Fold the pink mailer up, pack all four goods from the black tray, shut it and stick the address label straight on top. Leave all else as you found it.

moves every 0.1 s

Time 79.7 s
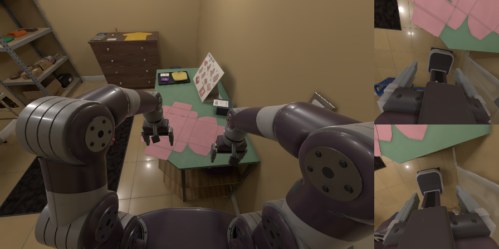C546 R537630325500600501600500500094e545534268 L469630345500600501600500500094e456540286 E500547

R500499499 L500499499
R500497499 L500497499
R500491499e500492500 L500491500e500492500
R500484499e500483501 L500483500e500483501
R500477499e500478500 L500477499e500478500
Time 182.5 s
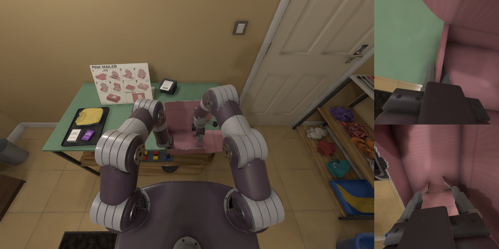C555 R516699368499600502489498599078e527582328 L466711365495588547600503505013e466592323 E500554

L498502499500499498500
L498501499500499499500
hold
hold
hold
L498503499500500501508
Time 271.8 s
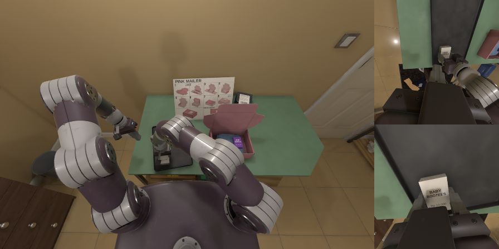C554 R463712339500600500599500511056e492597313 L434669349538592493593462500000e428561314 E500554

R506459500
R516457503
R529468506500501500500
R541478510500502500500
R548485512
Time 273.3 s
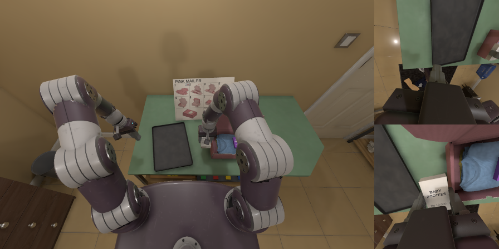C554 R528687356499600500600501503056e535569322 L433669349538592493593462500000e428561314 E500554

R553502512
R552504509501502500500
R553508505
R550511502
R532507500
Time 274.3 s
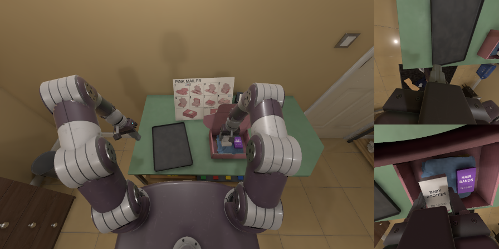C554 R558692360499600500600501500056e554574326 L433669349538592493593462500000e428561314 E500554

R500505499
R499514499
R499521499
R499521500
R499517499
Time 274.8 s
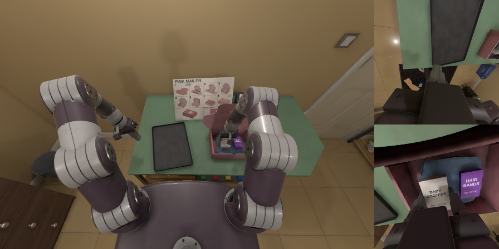C554 R558699360499600500600501500056e554580329 L433669349538592493593462500000e428561314 E500554

R500513499
R500508499
R500503499
hold
hold
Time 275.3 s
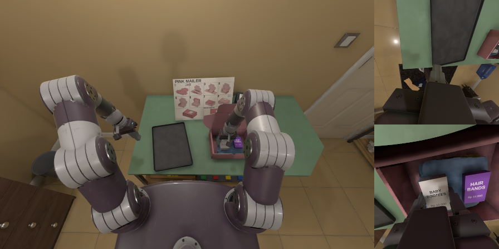C554 R557703360500600500600500500056e554583330 L433669349538592493593462500000e428561314 E500554

R500500499500500500520
hold
hold
hold
R500487500
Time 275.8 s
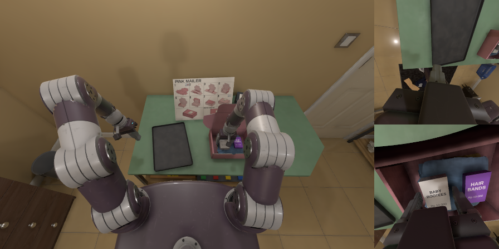C554 R557703360500600500600500500076e554584330 L433669349538592493593462500000e428561314 E500554

R501465500
R500457499500498500500
R499467498500493500500
R499480499500488500500
R500489500499484500500
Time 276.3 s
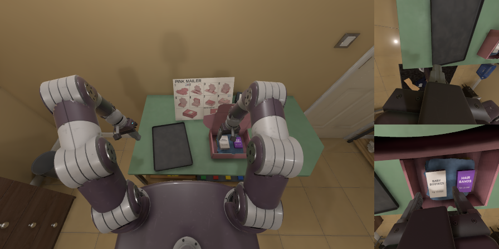C554 R557687361500600501599500512076e553571324 L433669349538592493593462500000e428561314 E500554

R500493500499481500500
R499495499500481500500
R499496498500481501500
R499496498500481501500
R499496499500482500500
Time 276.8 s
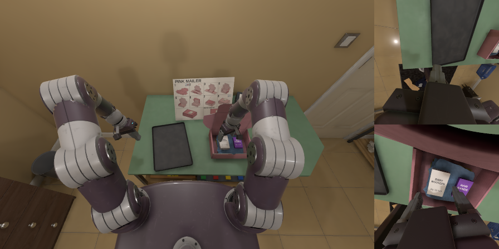C554 R557685360499600500589501546076e553569323 L433669349538592493593462500000e428561314 E500554

R499497500500482500500
R499497500500482500500
R499497499501481500500
R499497499501485500500
R500498499500493500500
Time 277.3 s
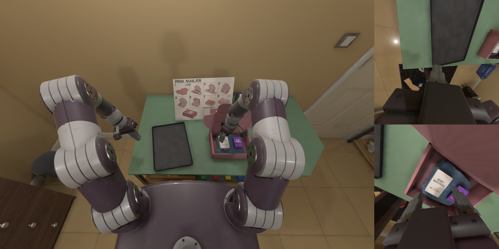C554 R556684360500600500571500571076e552568323 L433669349538592493593462500000e428561314 E500554

hold
hold
hold
B500494500
B499483500
B498470500
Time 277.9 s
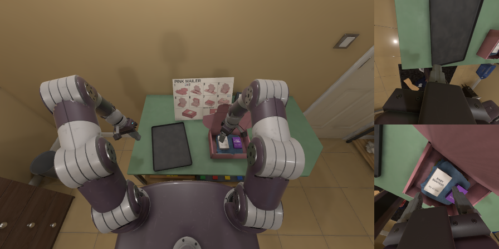C554 R557684360500600500571500571076e555568322 L434669349538592493592462500000e430561314 E500554

B498458499
B498449499
B497441499
B497437499
B497435499
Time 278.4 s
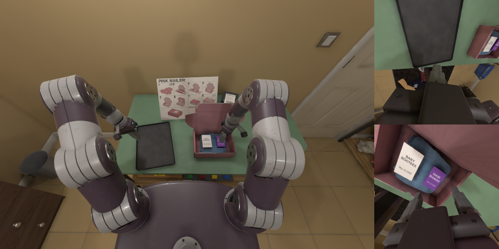C554 R556684360500600500571500571076e553569322 L434669349538592493593462500000e428561314 E500554

B497435499
B497437499
B497443499
B497451499
B498461499
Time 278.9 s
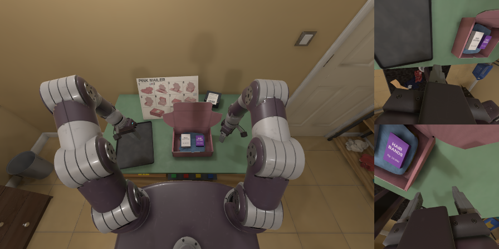C554 R555684360499600500571500571076e553568322 L433669349537593493593463500000e429561314 E500554

B499472499
L497500499500500500500 B499485499
hold
hold
hold
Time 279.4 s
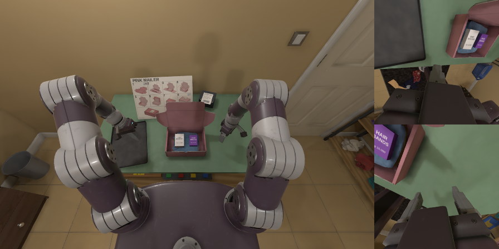C554 R555684360500600500571500571076e551568323 L433669349537593493593463500000e427561314 E500554

hold
hold
R502491504501492500518 L504496505502508501526
R502483510501485500500 L506493511505515502500
R502480513502482499500 L506492513506518503500
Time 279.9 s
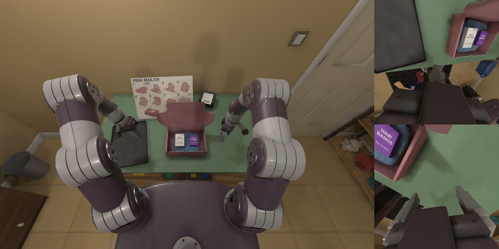C554 R556682362500600501565499576094e552567322 L434668350536593492593464492000e430561315 E500554

R503480513502481499500 L507492513506518503500
R503480512502481500500 L507492514506519503500
R503480512501482500500 L507492514506519503500
R501481513502482499500 L507492514506518502500
R499481514502482499500 L506492514506518502500
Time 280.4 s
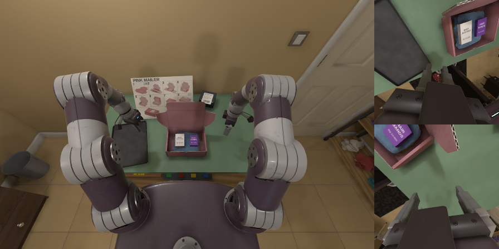C554 R557671370501600504532496595094e552563320 L438664359527596491585472455026e435560317 E500554

R494478520501484500500 L506492514506518503500
R489475528501485500500 L507491514506518503500
R483474534501487500500 L507491514506518502500
R478473537501489500500 L507492514506518502500
R472476533502491500500 L507493514506518503500
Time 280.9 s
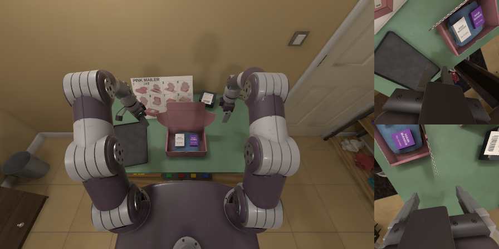C554 R550658385500600506506494600094e548563323 L442660367520598494565482426026e440559318 E500554

R467481527502492500500 L507493514506519503500
R459490516 L508493514506518502500
R452497506 L510493515506518502500
R447500500 L512494516506518503500
R446501498500500500500 L514494517506518503500
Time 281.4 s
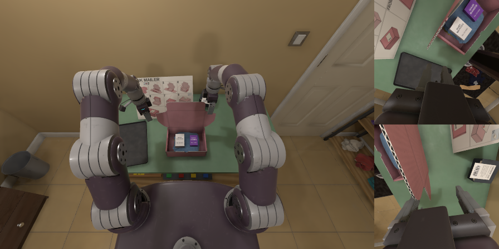C554 R528653393500600507499493600094e537567326 L447656375513599499537494407026e445560320 E500554

R450502498 L515495517506518503500
R468501498 L514496516506517502500
R488500498 L509497509504511501500
hold
L502498499
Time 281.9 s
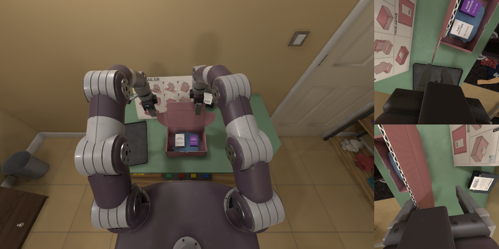C554 R513654392500600507499493600094e529568327 L452655381510599503514502401026e449561321 E500554

hold
R501500499
hold
hold
hold
R501499498
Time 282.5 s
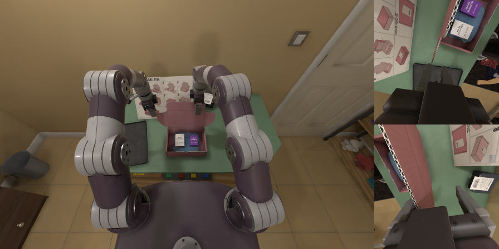C554 R513654392500600507499493600094e529568327 L452655382510599503515502401026e449561321 E500554

hold
hold
hold
R495500505502500500500
R489501511503500500500
R487501513504500500500
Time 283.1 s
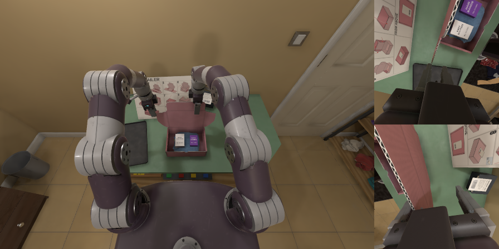C554 R511654395500600509499491600094e528570328 L452655382510599503515502401026e448561321 E500554

R489502512504500500500
R494504507503500500500
R498505502502500500500
R501505500504500500500
R501503499506500500500
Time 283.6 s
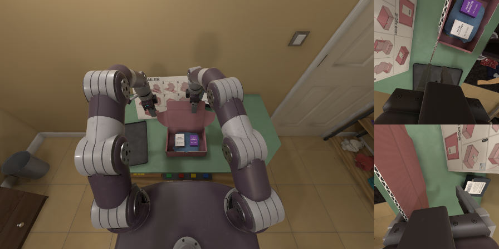C554 R508656399500599514499486599094e526572329 L452655382510599503515502401026e449561321 E500554

R501502498507500500500
R501503498508500500500e499487494 Le500503501
R501503498508500500500
R501504497507500500500
R501505497506500499500
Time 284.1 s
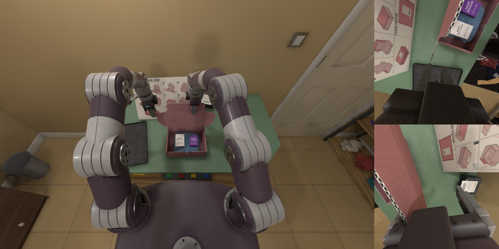C554 R508657398499597526499474597094e526567326 L452656382510599503515502401026e449563322 E500554

R501507494
R501511488503500500500
R502516483
R502523479503500499500
R502529480505500499500
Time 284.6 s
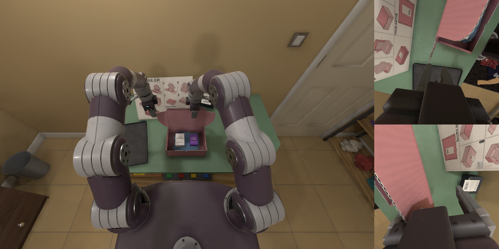C554 R508659393500596529499471596094e526564323 L452656382510599504515502401026e449563322 E500554

R502526485506500500500
R501523489505500500500
R501523494504500500500
R501522499503500500500
R501520503
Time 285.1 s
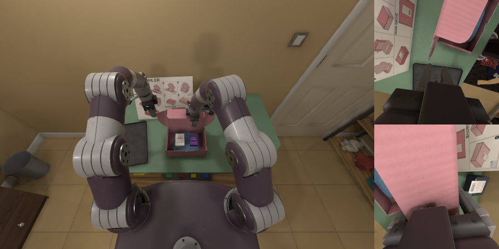C554 R508673387500593536500464593094e524567323 L452656382510599503515502401026e449562321 E500554

R501509502
R501482497499500500500
R503461492497500500500
R508457493494500500500
R518466496494500500500
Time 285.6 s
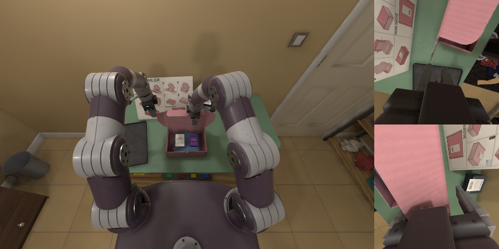C554 R510664386500595532500468595094e526561320 L452656382510599503515502401026e449562321 E500554

R533481498496500500500
R545493499
R550498499
R546498499498500500500
R535495500493500502500
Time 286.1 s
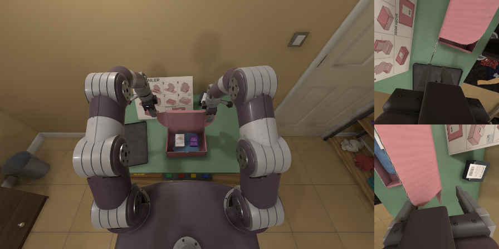C554 R531659385499596528499472596094e538556319 L452656382510599503515502401026e448562321 E500554

R524492501488500504500
R515489502485499506500
R509489501486499506500
R504493500491499503500
hold
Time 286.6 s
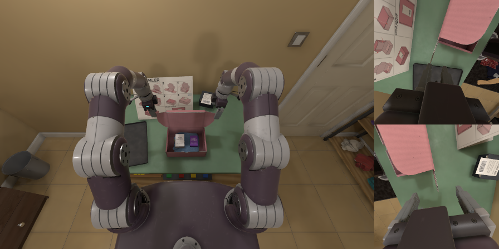C554 R539655386491599507499493600094e545561323 L452656382510599503515502401026e448562321 E500554

hold
hold
hold
R500508501495500500460 L505501505498505501500
R499516503491500500460 L509503511497510501500
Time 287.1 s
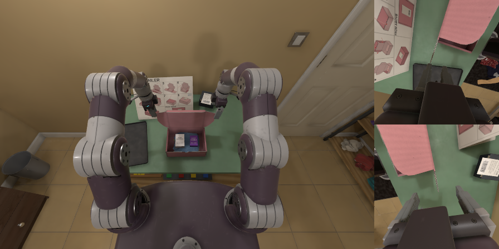C554 R539655386491599505499495600094e545563326 L452656382510599503514502401026e449563322 E500554

R499522503493500500460 L510508512497510501500
R499522501498500500472 L508511508498507501500
R499513498e500508504 L505514502499504500500e503506514
R499503496 L502516498
L501511498
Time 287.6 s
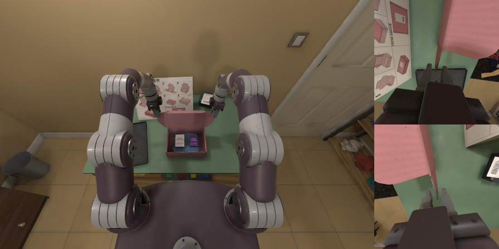C554 R538665387491600497499503600026e544571330 L456664386509600497501497400026e451570329 E500554

L500504499
R500499500
hold
hold
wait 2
R499499499
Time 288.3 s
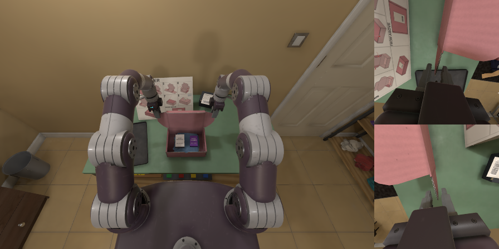C554 R538665387492600497499503600026e544571330 L456665386509600497501497400026e451570329 E500554

hold
hold
hold
R501499499500500500497 L500499499500500501497
R501500499
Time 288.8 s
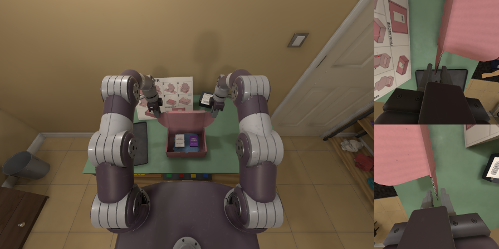C554 R538665387492600497499503600023e544571330 L456665386508600497501497400023e451570329 E500554

R501500499500500500497 L501500499500500500497
R500500499
R500500499500500500497 L500500498500500500497
L500500498
R500500499500500500497 L500500499500500500497
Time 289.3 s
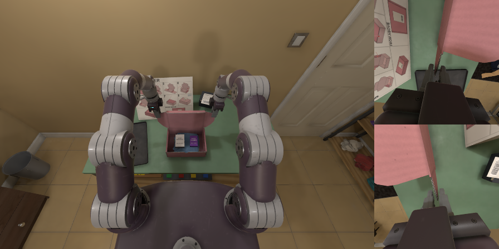C554 R538666387492600497499503600013e544571330 L457665386508600497501497400014e451571329 E500554

hold
R500500499500500500497 L500499499501500500497
hold
R500499498500500500497 L500499498500500500497
hold
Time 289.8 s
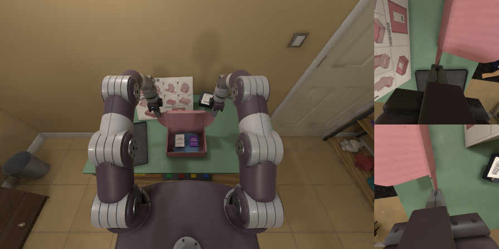C554 R538666387492600497499503600005e544571330 L457665386508600497501497400006e451570329 E500554

R500499499500500500497 L500499499500500500497
R499499497501504500500 L501499497501496500500
R499499492502512500500 L501500492502488500500
R498500488503518500500 L502500488502482500500
R497500487503520500500 L503500487502481500500
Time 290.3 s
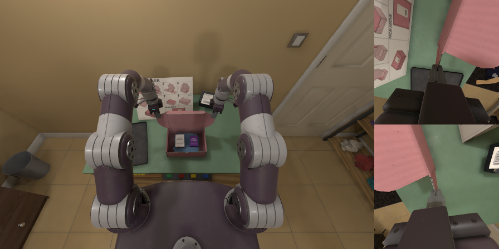C554 R538666385492600501514500599002e544568328 L457665384508600501516500401002e451568327 E500554

R497500487502520501507 L503500488503481500500
R497500488502520501500 L503500488503480499500
R496500488501520501500 L504500488501480499500
R495500488500519502500 L505501488499480498500
R495500489498519503500 L506501489498481497500
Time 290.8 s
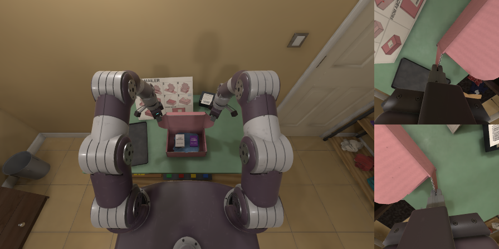C554 R536666379491599508551498586002e543562323 L458666378508599507552502415002e452562323 E500554

R494501489497519504500 L506501489498481496500
R494501489497519506500 L507501489497481494507
R493501489497518507507 L508501489496482492500
R493501490496518508500 L508501490496482491500
R492501490495517510507 L508502490496483490507
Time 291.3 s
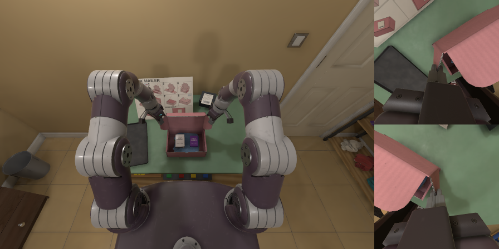C554 R533667374485599508574506567004e544560321 L462666373515599507575493434003e452560320 E500554

R492501490496516511500 L509502490496483489500
R492501490496517511507 L509502490496483489507
R491501491496516512507 L509502491497484488507
R491501492497515514507 L509502492498485487507
R491501493499514515507 L510501493499486486507
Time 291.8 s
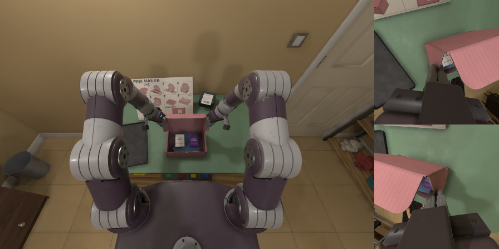C554 R529667370465593511587528540008e547560320 L466667369533593512588473462008e449560319 E500554

R491501494499514515507 L510501493499486485507
R491500494500513515507 L510501493500487484507
R491500494500513515507 L510501493500487485507
R490500494501513515507 L510501494501487485507
R491500494502513515507 L510501494502488485507
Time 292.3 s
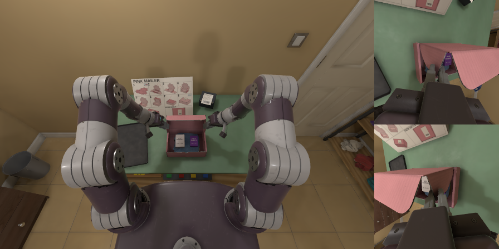C554 R524668367448582524585549519012e551561317 L471667367552582525586451483012e445561316 E500554

R492503492505509513507 L508503491505491487507
R495507488510504509507 L506508487509496491507
R497511485512500505507 L504512483512500495500
R498513484513499504500 L503514483513501496507
R499514485511499504500 L502515484511501497500
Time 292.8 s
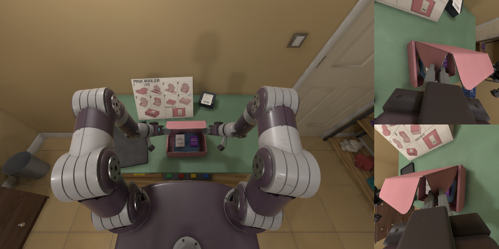C554 R523673361441568542580555524013e554567314 L472672361559569543581445478013e442567312 E500554

R499516486509498504500 L501516485509502497500
R498517487507497503507 L502518486507503497500
R498519488505497503500 L502520488505503497507
R498520489503497503500 L502520488503504497500
R499520490502496502500e509521512 L502520489503504497500
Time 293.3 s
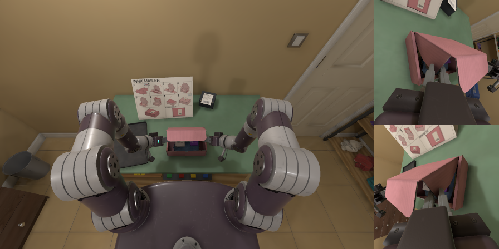C554 R523682355436561547577555533014e557578315 L472681354563561547577445468014e439578313 E500554

R500520490502496502500 L501521489502503497500e491524511
R499521492502497503500 L501521491502503498500
R499516494 L501516494501502498500
R499508496 L501508497
hold
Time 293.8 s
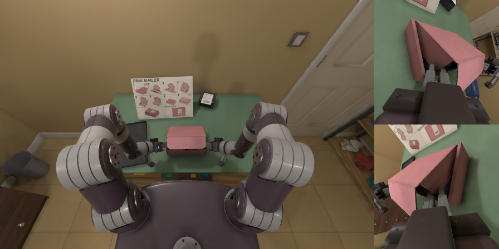C554 R523689352433558546574556537013e560587318 L472688351566558548575444465013e435586316 E500554

hold
R500499499500499501517
hold
hold
hold
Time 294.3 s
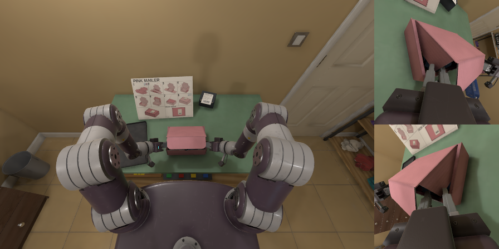C554 R523689352433558546574557537030e561587319 L472688351566559547575444465013e435586316 E500554

R501498498
R509491493
R518483488
R522480489501497497500 L500500499500501500500
R523481493501494494500
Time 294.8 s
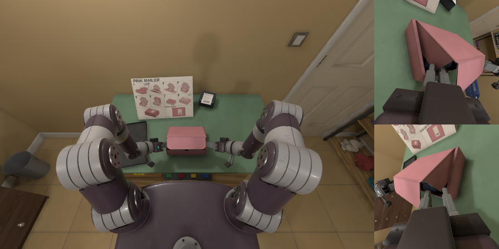C554 R530683348433560544574554539030e566581315 L472688351566559547575444465013e435586316 E500554

R524483498500490491500
R524484501500487488500
R524484503501485487500
R523484504501484486500
R517485504501485486500
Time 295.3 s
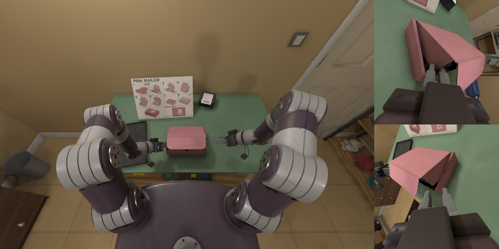C554 R542675349438572531573539556030e569568310 L472688351566559547575444465013e435586316 E500554

R509486503501485486500
R501487502501485486500
R494489502501485486500
R489490501501485487500
R486490501501485487500
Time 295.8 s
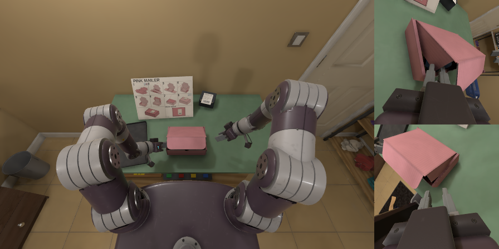C554 R542669350451585518563520575030e560559309 L472688351566559547575444465013e435586316 E500554

R485490501501485487500
R484489501501486486500
R484490501501486487500
R484491501501485487500
R481493500501485487500
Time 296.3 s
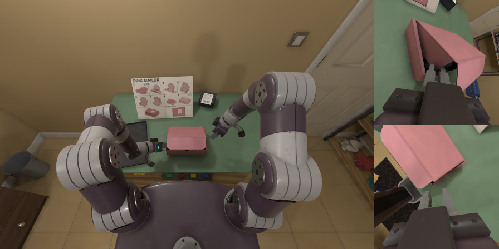C554 R532664352472596508541504591030e548552307 L472688351566559547575444465013e435586316 E500554

R476495500501485487500
R468499499501486487500
R462503498501486487500
R460505498501485487500
R460505498501485487500
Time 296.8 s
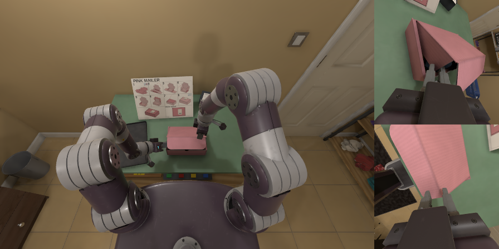C554 R513664351495600505515496599030e532552308 L472688351566559547575444465013e436586316 E500554

R461506498502485487500
R465508498502487488500
R477512498501492493500
R489515499500497497500
R497518499500499500500
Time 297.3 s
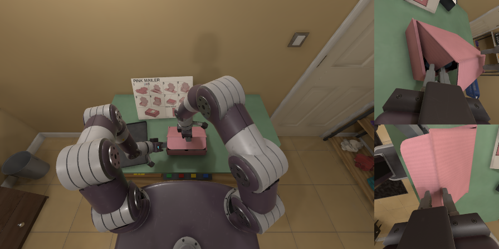C554 R501670351509599507498493600030e518558310 L473688351566559547575444464013e436586316 E500554

R500518499
R501511499
L502498500500500499507
L501498499501500499507
hold
